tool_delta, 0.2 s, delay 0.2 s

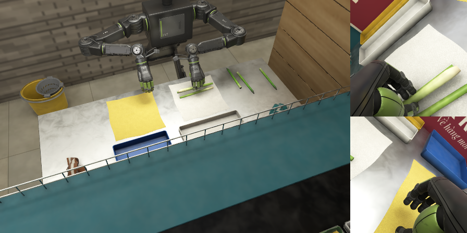R -178 1223 1242, 0 100 1, 34 1 -94, 39, tips 15 20 125, 21 74 126, 4 74 125, -13 75 122, -28 76 109. L 85 1258 1272, 0 100 0, -29 0 96, 12, tips 15 -33 125, 22 -60 126, 4 -59 125, -12 -56 122, -28 -55 109. Base. Camera 2164, -2 77 64, 100 2 0

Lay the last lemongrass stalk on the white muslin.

R500500500500500500501t500500500i500500500m500500500r500500500l500500500 L499501507500499500488t501492498i499505498m501502499r500501500l500500500 B500500500
